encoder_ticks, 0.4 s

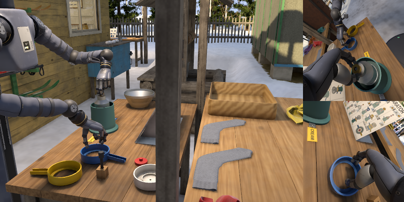R joints 20 51 -58 104 32 -37 20, 442 -193 71, 0 1 -100, 82 57 1, 53, tips 15 12 125, 24 81 125, 7 81 125, -10 40 66, -21 39 60. L joints 35 44 -45 105 85 -77 -55, 436 144 219, 0 0 -100, 12 99 0, 25, tips 15 -26 124, 24 -68 125, 7 -65 125, -10 -42 56, -22 -42 51. Torso joints 811. Base. Camera 669 -1314 614, 3 96 -29, 100 -3 -1
2274,2632,1388,3234,2417,1623,2279,53,15,12,125,24,81,125,7,81,125,-10,40,66,-21,39,60,2445,2546,1540,3240,3013,1171,1419,25,15,-26,124,24,-68,125,7,-65,125,-10,-42,56,-22,-42,51,811,0,0,2048

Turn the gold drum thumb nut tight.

2273,2632,1388,3235,2417,1623,2279,54,15,12,124,24,81,125,7,81,125,-10,40,66,-21,39,60,2398,2575,1563,3300,2939,1248,1578,38,15,-19,125,24,-75,126,7,-74,125,-10,-41,58,-21,-41,53,811,0,0,2048
